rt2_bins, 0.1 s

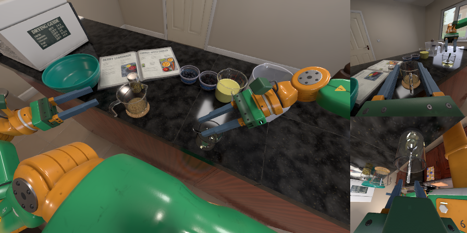R 306 33 132, -41 67 -62, -85 -52 0, 32. L 238 377 155, 87 -49 -4, -49 -87 1, 50. Camera 114 33 459, 48 23 -85, 44 -90 0

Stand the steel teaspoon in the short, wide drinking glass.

0 132 121 140 128 128 128 114 128 128 128 128 128 128 94
